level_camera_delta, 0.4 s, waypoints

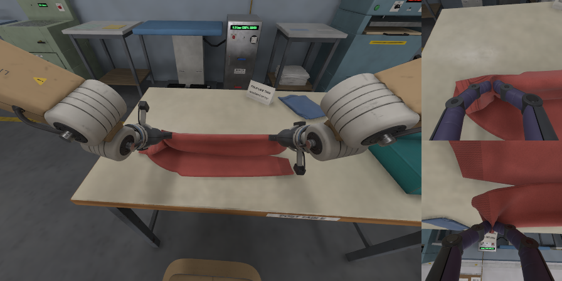R 220 354 358, 5 70 71, -100 0 6, 0, tips 0 -8 146, 0 8 146. L -165 358 383, 8 65 76, 99 0 -11, 0, tips 0 9 146, 0 -7 146. Base. Camera 454, 0 71 70, 100 0 0

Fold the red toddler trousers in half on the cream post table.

R503493546500499500501t500532479i500459468 L502483534498496500500t500468479i500542467 B500500500
